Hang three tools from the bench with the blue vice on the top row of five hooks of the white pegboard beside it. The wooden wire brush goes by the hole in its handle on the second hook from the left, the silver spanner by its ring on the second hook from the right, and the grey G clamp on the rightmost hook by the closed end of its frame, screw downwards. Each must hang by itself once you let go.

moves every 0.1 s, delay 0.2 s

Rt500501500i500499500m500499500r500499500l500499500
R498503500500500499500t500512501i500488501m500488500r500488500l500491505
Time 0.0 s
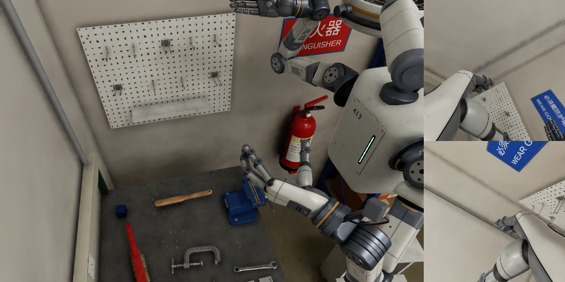C547 R527575453431484429428502570096t515488623i521606624m504606625r487607622l472604602e569645493 L533607345487483598599496513096t515512623i521394624m504394625r487393622l472396602e592677309

R495507500501501498500t500511501i500487501l500492504
R489514500502502496500t500514501i500487501m500488500r500489500
R482522500504503493500t500513500i500488500m500488500r500488500l501489503
R476531500505504491500t500512500i500489500m500488500r500488500l500488502
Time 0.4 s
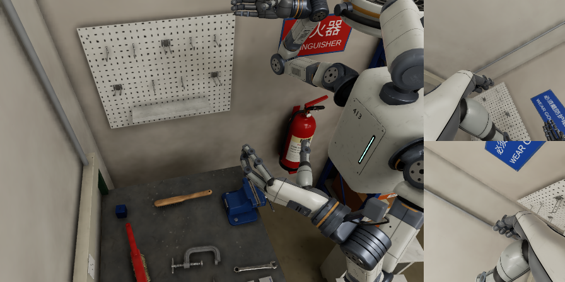C547 R526577453430486430429502570081t515499624i521593625m504595625r488596622l472596607e569646493 L533607345487483598599496513096t515512623i521394624m504394625r487393622l472396602e592677309

R472537501505505490500t500501500i500501500m500499500r500494500l500496501
R471540501506506488500t500512500i500495500m500497500r500495500l500497499
R472540501506506488500t500504500i500497500m500495500l500499499
R473541501506506487500t501514498i500491499m500494499r500497500
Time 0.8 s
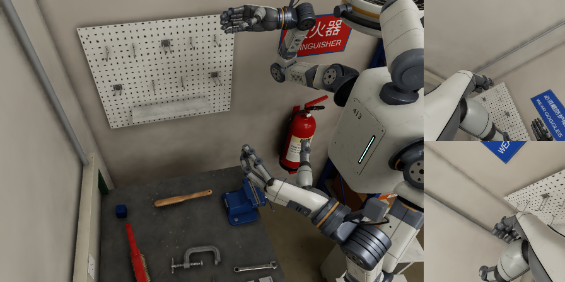C547 R514592453425502434434507575062t515509625i521586626m504586625r488584622l473585610e569653490 L533607345487483598599496513096t515512623i521394624m504394625r487393622l472396602e592677309

R473542501507506487500t500498500i500499500m500497500
R474542502507506487500m500499500
R476541502506506486500i500502500e506494506
R477541501506506486500e505488508
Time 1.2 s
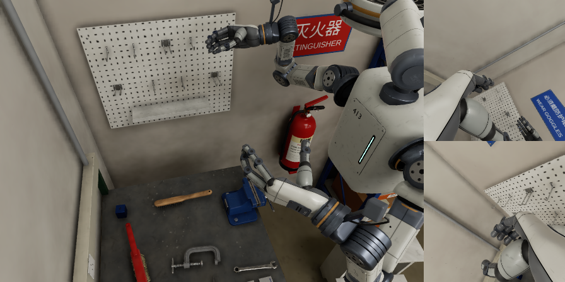C547 R502611454422523442443510581047t515517624i521579625m504581625r488581622l473583609e572656490 L533607345487483598599496513096t515512623i521394624m504394625r487393622l472396602e592677309

R478541500506505486500e502484508
R478542499506505485500
R478542498507505485500
R480541498507505486500
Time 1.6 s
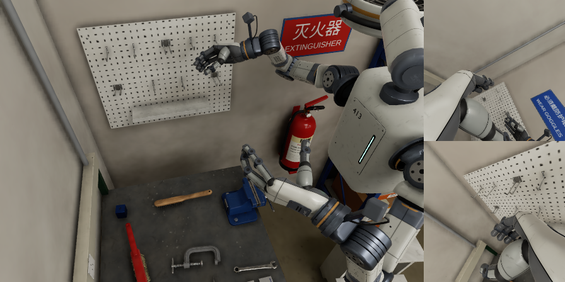C547 R492630454425545452452514587052t515513625i521580625m504580625r488581622l473583609e574652493 L533607345487483598599496513096t515512623i521394624m504394625r487393622l472396602e592677309

R481540498507505485500
R482538495506505485500
R482537491506504485500
R482536489507503485500
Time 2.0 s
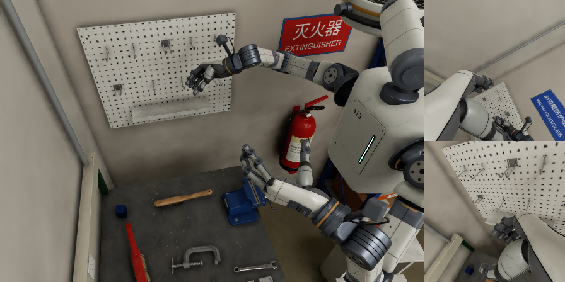C547 R483648454433565463463514592052t515513625i521580625m504580625r488581622l473583609e568646493 L533607345487483598599496513096t515512623i521394624m504394625r487393622l472396602e592677309

R483535488507502485500
R483534485507502485500
R482531483507502485500
R482528481508501485500
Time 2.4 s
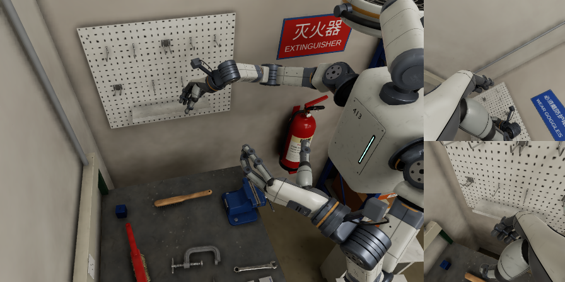C547 R476665450449582473470512595052t515513625i521580625m504580625r488581622l473583609e555652481 L533607345487483598599496513096t515512623i521394624m504394625r487393622l472396602e592677309

R482527479508501485500
R481525477508500485500
R481522476508500486500
R482518477507500487500
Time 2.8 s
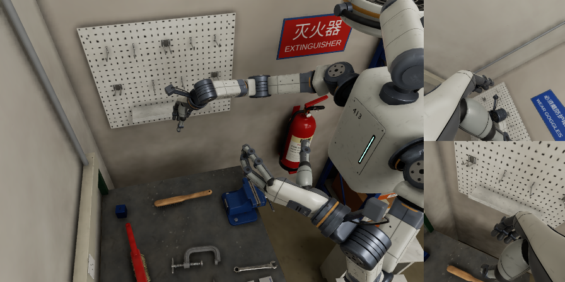C547 R469678441470594484474508596052t515513625i521580625m504580625r488581622l473583609e543654464 L533607345487483598599496513096t515512623i521394624m504394625r487393622l472396602e592677309

R484515480507500488500
R487512485506499491500
R492507490504499495500
R496504495502500497500
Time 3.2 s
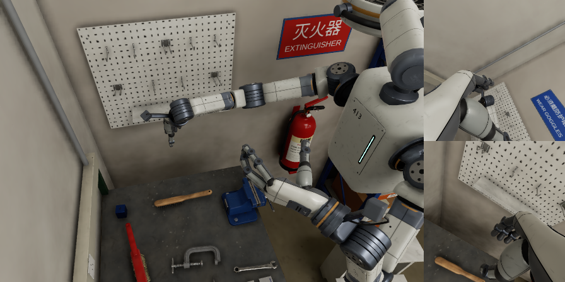C547 R463685433488599494475503597052t515513625i521580625m504580625r488581622l473583609e534648443 L533607345487483598599496513096t515512623i521394624m504394625r487393622l472396602e592677309

hold
R499500500
hold
hold
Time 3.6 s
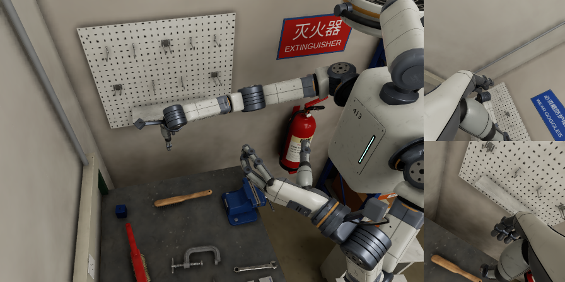C547 R461687430494600498474500597052t515513625i521580625m504580625r488581622l473583609e533645435 L533607345487483598599496513096t515512623i521394624m504394625r487393622l472396602e592677309

R500501500 L500501500
R500504500e500503502 L500503500e500503500
R500507500e500507502 L500507500e499507500
R500510500e500511501 L500511500e499511500
R500514500e500515500 L500514500e500514500
R500518500e500518500 L500517500e500518499
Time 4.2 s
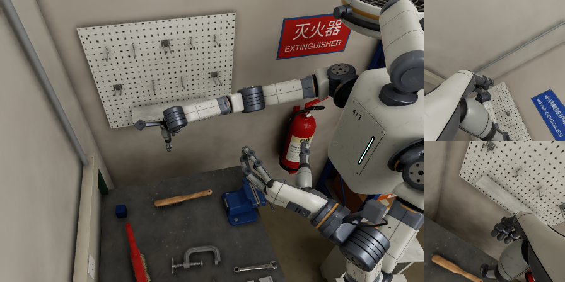C547 R461689430494600498474500597052t515513625i521580625m504580625r488581622l473583609e533646435 L533609345487483598599496513096t515512623i521394624m504394625r487393622l472396602e592678309

R500521500e500521500 L500520500e500520500
R500523500e500522500 L500523500e502522501
R500526500e501523500 L500526500e503524502
R500524500e500522500 L500524500e502523501
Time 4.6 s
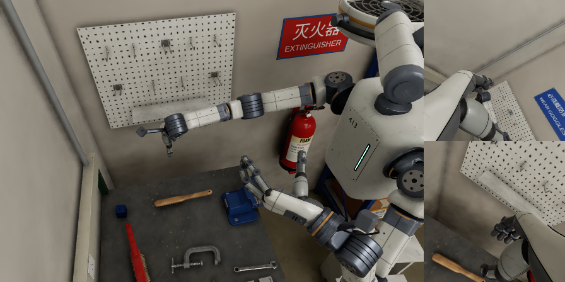C547 R461696430494600498474500597052t515513625i521580625m504580625r488581622l473583609e533654435 L533615345487483598599496513096t515512623i521394624m504394625r487393622l472396602e592686309

R500523500e500522500 L500522500e501522501
R500520500e500520500 L500520500e500520500
R500521500e500521500 L500521500e500521500
R500520500e500520500 L500521500e500520500
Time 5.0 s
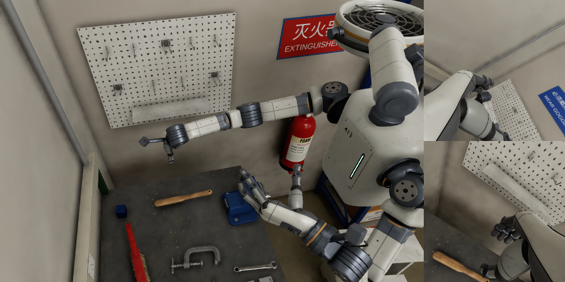C547 R461707430493600498474500597052t515513625i521580625m504580625r488581622l473583609e533663435 L533627345487483598599496513096t515512623i521394624m504394625r487393622l472396602e593696310

R500519500e500520500 L500520500e499520500
R500520500e500521500 L500520500e499520500
R500521500e500521500 L500521500e500520500
R500521500e500521500 L500520500e500520500
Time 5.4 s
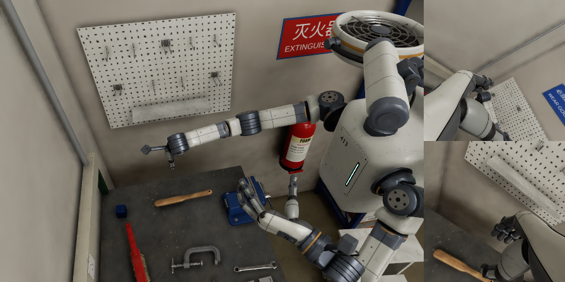C547 R461717430494600498474500597052t515513625i521580625m504580625r488581622l473583609e533673435 L533636345487483598599496513096t515512623i521394624m504394625r487393622l472396602e593705310

R500520500e500520500 L500520500e500520499
R500520500e500520500 L500520500e500520500
R500520500e500520500 L500520500e500520500
R500520500e500521501 L500520500e500520500
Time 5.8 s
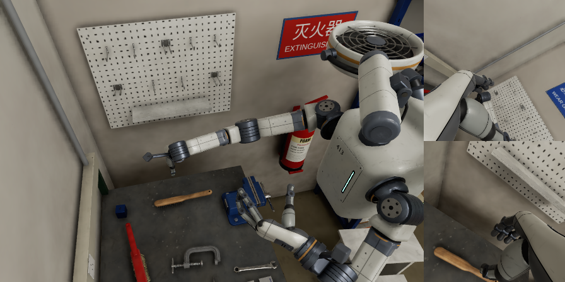C547 R461726430494600498474500597052t515513625i521580625m504580625r488581622l473583609e533682435 L533645345487483598599496513096t515512623i521394624m504394625r487393622l472396602e593714310

R500519500e500520501 L500519500e499520499
R500521500e500521500 L500521500e500521500
R500522500e500522500 L500523500e501522501
R500521500e500521500 L500521500e500521500
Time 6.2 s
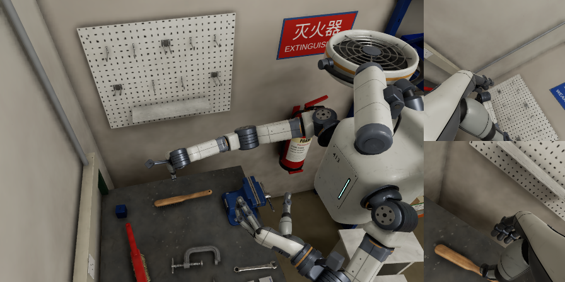C547 R461734430494600498474500597052t515513625i521580625m504580625r488581622l473583609e533690435 L533654345487483598599496513096t515512623i521394624m504394625r487393622l472396602e593723309

R500520500e500520500 L500520500e500520500
R500520500e500520500 L500520501e500520500
R500520500e500520500 L500520500e500520500
R500520500e500520500 L500520500e500520500
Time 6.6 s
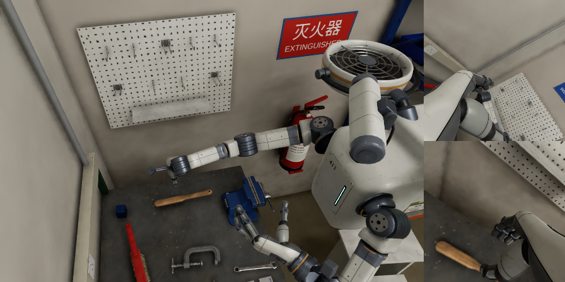C547 R461744430494600498474500597052t515513625i521580625m504580625r488581622l473583609e533700435 L533663345487483598599496513096t515512623i521394624m504394625r487393622l472396602e593732310

R500520500e500520500 L500520500e500520500
R500520500e500520500 L500520500e500520500
R500519500e500520500 L500519500e499519499
R500521500e500521500 L500520500e500520500
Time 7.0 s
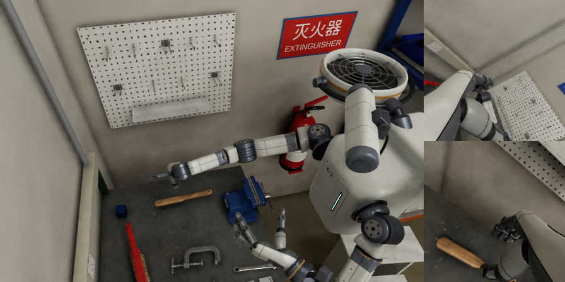C547 R461753430494600498474500597052t515513625i521580625m504580625r488581622l473583609e533709435 L533672345487483598599496513096t515512623i521394624m504394625r487393622l472396602e593741310

R500520500e500520500 L500520500e500520500
R500520500e500520500 L500520500e500520500
R500520500e500520501 L500520500e499520500
R500519500e500520501 L500519500e499519499
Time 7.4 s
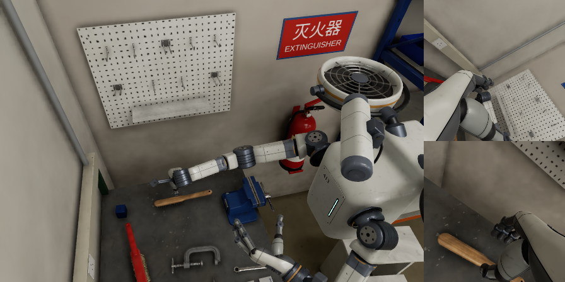C547 R461761430494600498474500597052t515513625i521580625m504580625r488581622l473583609e533718435 L533681345487483598599496513096t515512623i521394624m504394625r487393622l472396602e593750310

R500517500e500520501 L500518500e498519498
R500514500e499518501 L500514500e496516497
R500510500e500512500 L500510500e497511498
R500507500e500507500 L500507500e500507500
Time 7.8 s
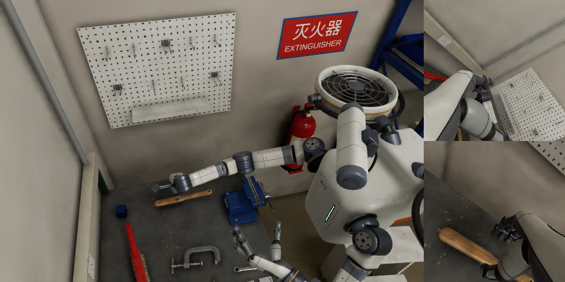C547 R461770430494600498474500597052t515513625i521580625m504580625r488581622l473583609e533726435 L533689345487483598599496512096t515512623i521394624m504394625r487393622l472396602e593759309

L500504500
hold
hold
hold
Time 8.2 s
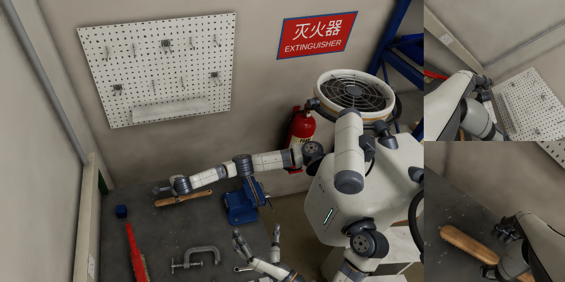C547 R461773430494600498474500597052t515513625i521580625m504580625r488581622l473583609e533730435 L533692345487483598599496513096t515512623i521394624m504394625r487393622l472396602e592762309

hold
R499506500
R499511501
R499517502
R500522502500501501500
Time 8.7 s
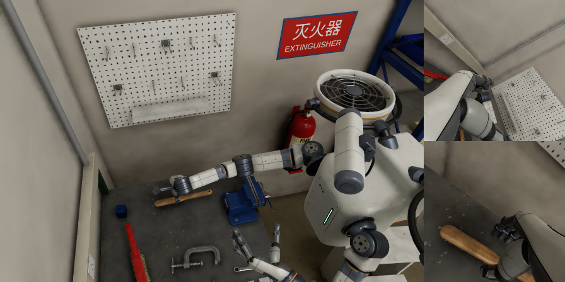C547 R460774430494600498474500597052t515513625i521580625m504580625r488581622l473583609e533730435 L533693345487483598599496513096t515512623i521394624m504394625r487393622l472396602e592762309

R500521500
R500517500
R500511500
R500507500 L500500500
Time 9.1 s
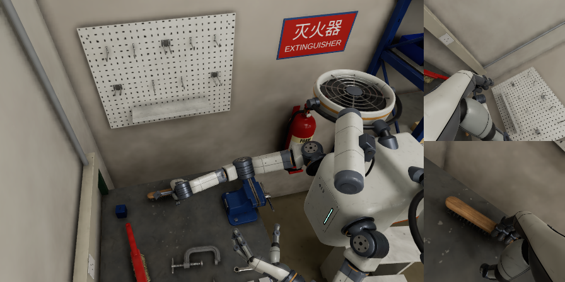C547 R460782431493600498475500597052t515513625i521580625m504580625r488581622l473583609e534733434 L533693345487483598599496513096t515512623i521394624m504394625r487393622l472396602e592762309

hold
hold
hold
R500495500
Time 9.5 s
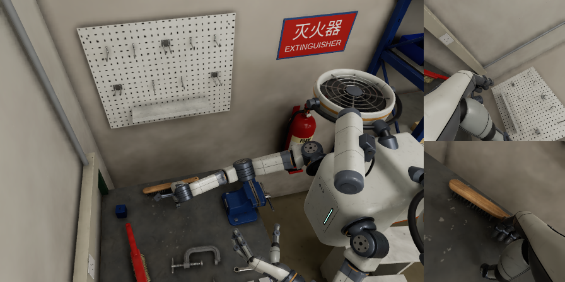C547 R460786431493600498475500597052t515513625i521580625m504580625r488581622l473583609e534734433 L533693345487483598599496513096t515512623i521394624m504394625r487393622l472396602e592762309

R500489501
R499481501
R498477503500500502500
R493480509498499506500
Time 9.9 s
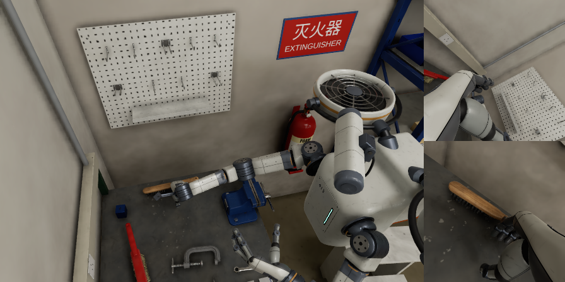C547 R460783431493600498475500597052t515513625i521580625m504580625r488581622l473583609e534734433 L533693345487483598599496513096t515512623i521394624m504394625r487393622l472396602e592762309

R489487516497499509500
R484494522496499513500
R481499524495499516500
R481501525495499517500
